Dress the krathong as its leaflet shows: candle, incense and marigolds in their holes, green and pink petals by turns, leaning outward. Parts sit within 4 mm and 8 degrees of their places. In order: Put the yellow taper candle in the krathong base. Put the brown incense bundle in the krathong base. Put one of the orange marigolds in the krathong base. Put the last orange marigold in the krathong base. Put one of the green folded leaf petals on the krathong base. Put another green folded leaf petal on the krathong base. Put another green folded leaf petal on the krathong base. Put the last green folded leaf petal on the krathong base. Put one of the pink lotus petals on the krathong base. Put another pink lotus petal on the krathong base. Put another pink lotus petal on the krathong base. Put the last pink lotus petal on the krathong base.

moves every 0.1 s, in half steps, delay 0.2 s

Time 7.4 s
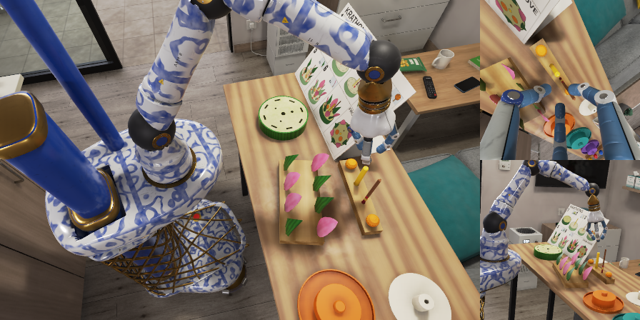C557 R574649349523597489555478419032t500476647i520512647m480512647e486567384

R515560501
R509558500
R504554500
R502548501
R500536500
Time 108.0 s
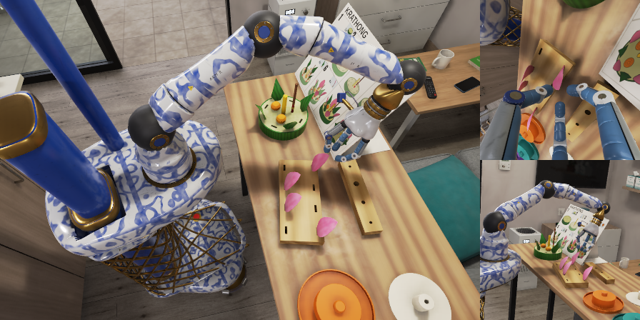C557 R560668363456588485590544495026t500479646i518511646m482511647e510597392

R479540498498502499500
R474542498
R474538498
R477530502
R480524504500500500500
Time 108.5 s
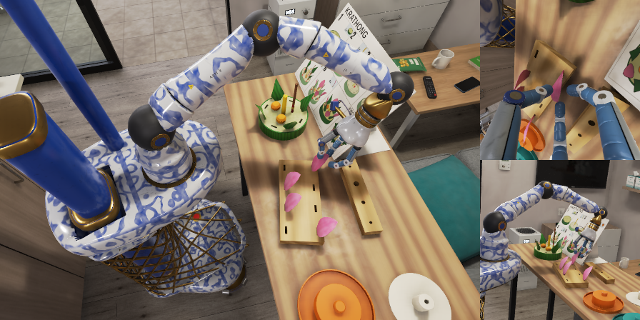C557 R556676363456588485590544493026t500479646i518511646m482511647e509598396

R486518502
R491512500
R496504500
hold
hold
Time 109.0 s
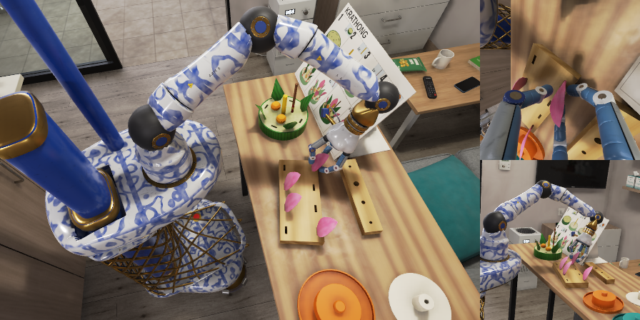C557 R551682363456588485590544493026t500479646i518511646m482511647e508597398

Rt500502500i498499500m503498500
Rt500504500i496498500m505497500
Rt500504500
Rt500504500i496498500m505497499
Rt500504500i496498500m505497499
Rt500504500i496498500m505497500
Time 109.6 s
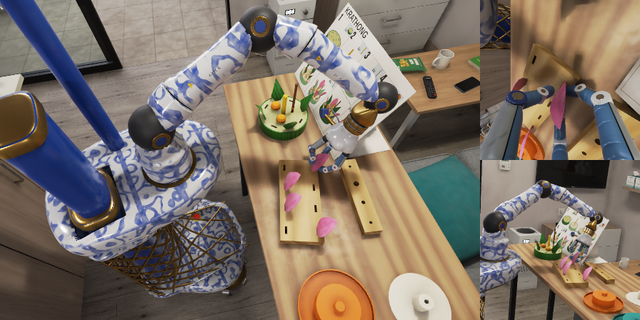C557 R551682363456588485590544493019t500482646i515509646m485508647e508597398

Rt500504500i496497500
Rt500504500i496497500m504498500
Rt500499500i496497500m500500499
Rt500502499i498498499m503498498
Rt500507496i493496495m508495495
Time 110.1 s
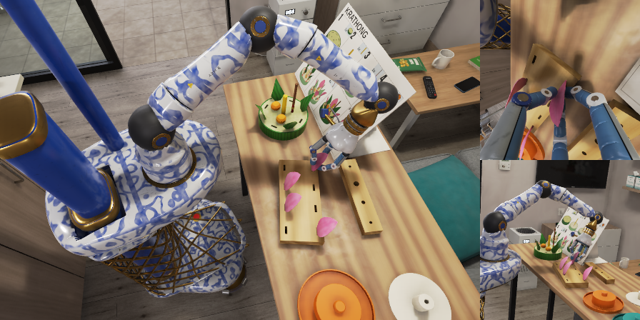C557 R551682363456588485590544493008t500487647i510506647m491506647e508597398

Rt500511494i490494492m512492493
Rt500512494i489493492m512492493
Ri491493494m510492494
Rm509492494
hold
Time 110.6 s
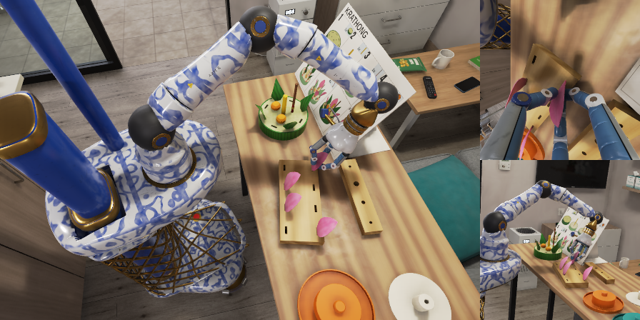C557 R551682363456588485590544493003t500488646i507505645m494505645e508597398

hold
R500494500
R500484500i492492495m508491494
R500470500
R499456502
R499442511500504500500
R498436526500510500500e482478505
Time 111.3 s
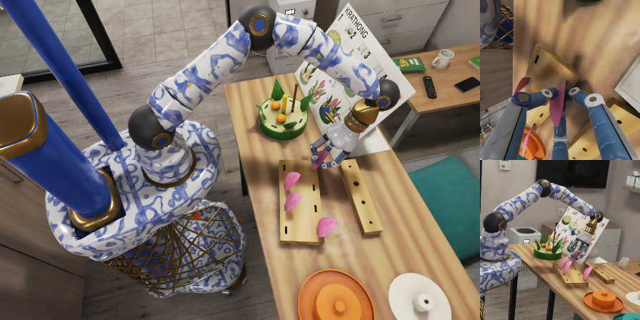C557 R551679363456588485590544493002t500488646i507505645m494504645e507596398

R495438555500520500500e478482514
R492446585501530498500i493492494m508491494e474484521
R489460613501538498500
R488480625500542500500
R488500625502540501500
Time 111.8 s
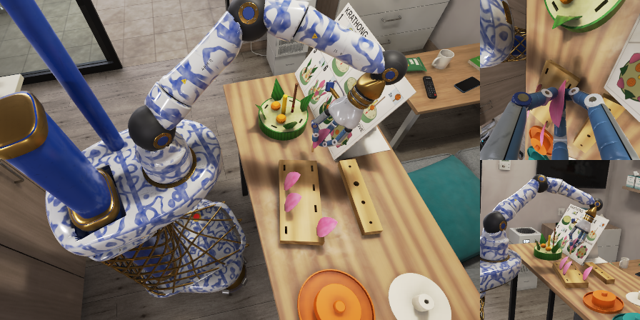C557 R550664374456589491589542481002t500488646i507505645m494504645e501590400

R488516615502538501500
R490528584502528501500
R493536555502518501500i494492495m507490494
R498534528502510501500e503518517
R500524509
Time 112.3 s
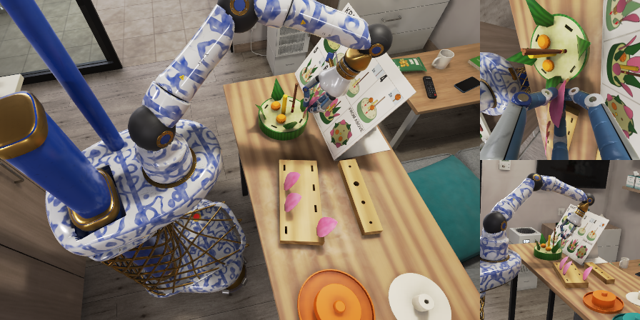C557 R547664403456589505579542454002t500488646i507505645m494504645e496590408

R500512500
hold
hold
hold
Ri495491495m506490495
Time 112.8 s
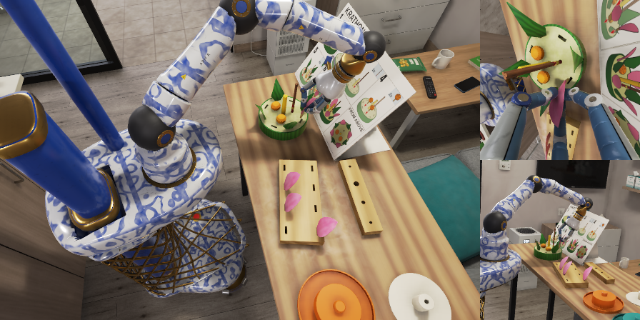C557 R547670407455589508576542451002t500488646i507504645m494504645e497593410

hold
hold
R498504499
R499508497
R500514496500502500500
R500518496
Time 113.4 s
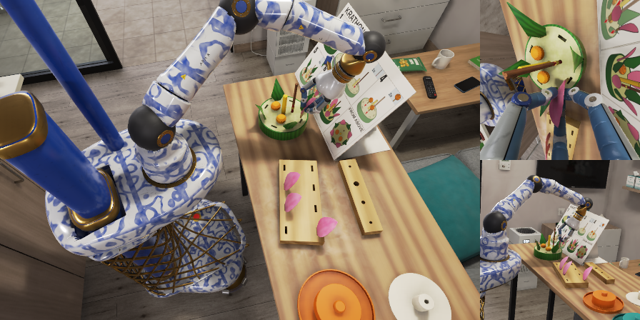C557 R547670407455589508576542451003t500487646i507504645m494504646e497593410

R499520497t500512494i496492496
R498518499499500497500
R498514499
R500508500
R501504498
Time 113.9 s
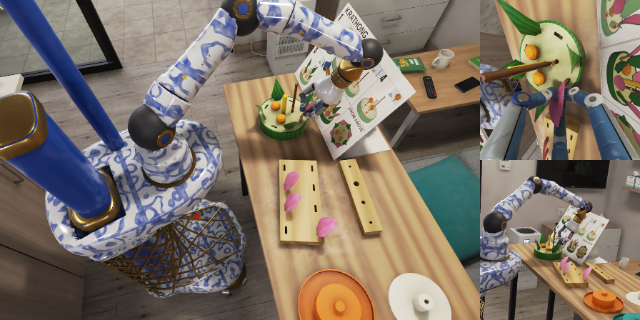C557 R547675406456589508576542451003t500487646i507504645m494504646e497594410

hold
hold
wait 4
R500508500
R500518500t500513493i497491496m505491495
R500522500
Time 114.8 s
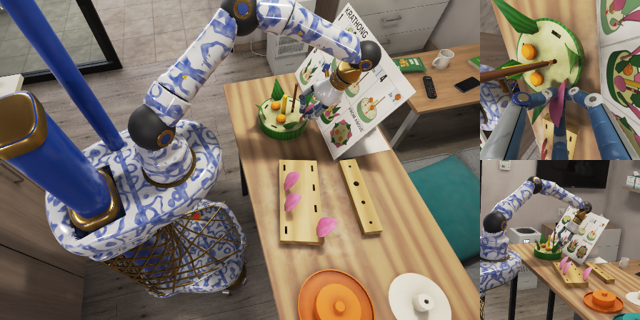C557 R547676406457590508576542451003t500487646i507504645m494504646e497595411

R500520500
R500512500
hold
hold
Rt500510495i497495498m504494497
